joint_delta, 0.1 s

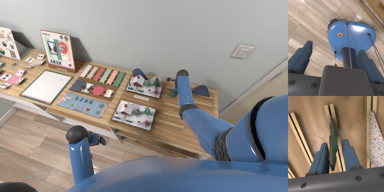R joints 19 31 53 0 -85 101, 584 -392 71, 0 0 -100, 87 -50 0, 30. L joints 4 -20 132 0 -112 -4, 299 232 156, 0 -1 -100, 0 -100 1, 94. Torso joints 786. Base. Camera 98 -15 898, 53 -12 -84, -22 -98 0

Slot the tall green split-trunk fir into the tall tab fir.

R500498503500500500470 B500500500
